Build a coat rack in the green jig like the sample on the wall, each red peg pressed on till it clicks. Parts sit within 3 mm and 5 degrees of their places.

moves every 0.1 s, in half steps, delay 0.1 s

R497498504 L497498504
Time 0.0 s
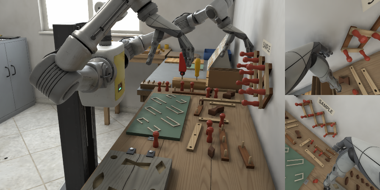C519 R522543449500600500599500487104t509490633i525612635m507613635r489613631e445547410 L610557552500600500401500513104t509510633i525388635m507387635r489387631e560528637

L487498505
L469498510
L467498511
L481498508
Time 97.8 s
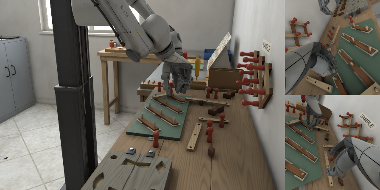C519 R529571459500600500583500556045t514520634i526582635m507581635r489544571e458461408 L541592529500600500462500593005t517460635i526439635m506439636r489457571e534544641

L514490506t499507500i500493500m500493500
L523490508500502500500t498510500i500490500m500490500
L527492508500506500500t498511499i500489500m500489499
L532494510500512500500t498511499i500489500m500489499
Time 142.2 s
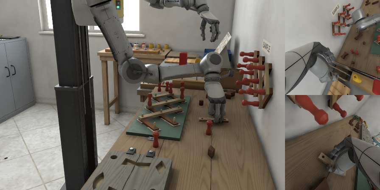C519 R576610488501600500496500400018t515530634i526565635m507564634r489543569e489564506 L589544608500600500440500580046t513480634i526418635m506419635r489457571e523493699

R495474496t501513497m499495499r500500497e505498493
R491468496t501513497i499493498r500500497e502498490
R480460492500494500500
R464454488500488500500t501513496r500501497
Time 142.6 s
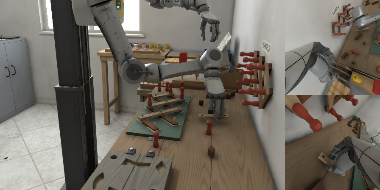C519 R575604488501600500496500400018t515531634i526565635m506565635r489543565e489564505 L589544608500600500440500580046t513480634i526418635m506419635r489457571e523493699

R441456479500480500500t501513497m500494497r500501497
R420464473501470502500t501513497
R402476466501462502500t501513497i498493498r500501498e390524443
R393486462500456500500t501513497m500495498e373516432
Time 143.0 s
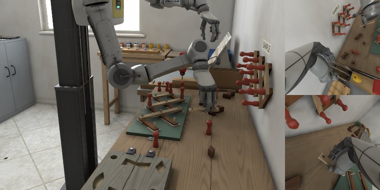C519 R562596483501600500515500401018t515531635i526565635m507564635r489545562e476568500 L589544608500600500440500580046t513480634i526418635m506419635r489457571e523493699

R392494463500454500500t501513496r500502499e366506431
R396498467501458502500t501513497e369494434
R409498469501464502500t501513497
R422500473500470500500t501513497
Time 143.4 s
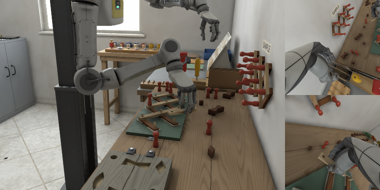C519 R540594476501600500545500411018t515531634i525565635m507564635r489547560e448570485 L589544607500600500440500580046t513480634i526418635m506419635r489457571e523493699

R434504478500480500500t501513497
R445506482500486500500t501513497
R461510487500492500500t501513497
R475512491t501513497
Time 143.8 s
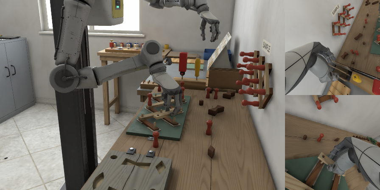C519 R527595471501600500558500418018t515531635i525565635m507564635r489547560e429565477 L589544608500600500440500580046t513480634i526418635m506419635r489457571e523493699

Rt501513497
R496502497t501513497
Rt501513497
Rt501513497
Rt501513496
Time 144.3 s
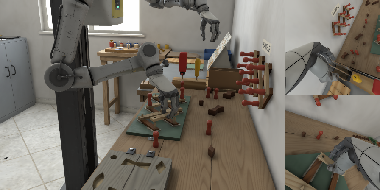C519 R525597471500600500558500419018t515531635i525565635m507564635r489547560e424564476 L589544607500600500440500580046t513480634i526418635m506419635r489457571e523493699

R498498496499502498500t501513496
R497500495497506499500t501513497
R498502496497504499500t501513497e505502497
R499504498t501513497
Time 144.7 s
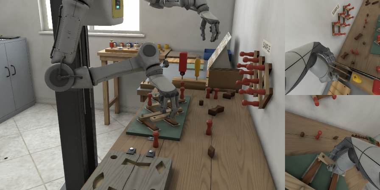C519 R525597470501600499556499417018t515531634i525565635m507564635r489547560e425564477 L589544607500600500440500580046t513480634i526418635m506419635r489457571e523493699

R499508498t501513497
R497510499t501513497
R497510499t501513497
R497510499t501513497
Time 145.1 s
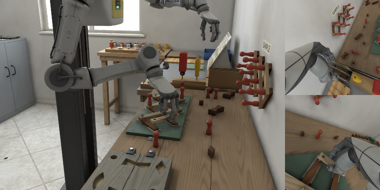C519 R525599470501600499556498417018t515531635i525565635m507564635r489547560e424564476 L589544607500600500440500580046t513480634i526418635m506419635r489457571e523493699

Rt500513497
Rt500513497
Rt500513497
Rt500513497
R497500499t500513496
R498506501497500499500t500513496
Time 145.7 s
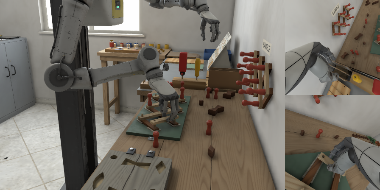C519 R525600470501600499556498417018t515531635i525565635m507564635r489547560e424564476 L589544607500600500440500580046t513480634i526418635m506419635r489457571e523493699

R498514501t500513497
R497516499t500513497
R499514498t500513497
R499512498t500513497
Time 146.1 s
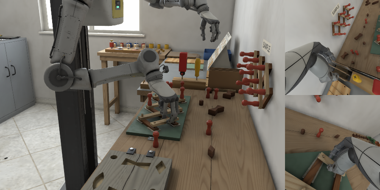C519 R525602470501600497556497417018t515531635i525565635m507564635r489547560e424564477 L589544608500600500440500580046t513480634i526418635m506419635r489457571e523493699

R497508499t500513497
R497504499t500513497
Rt500513497
Rt500513497
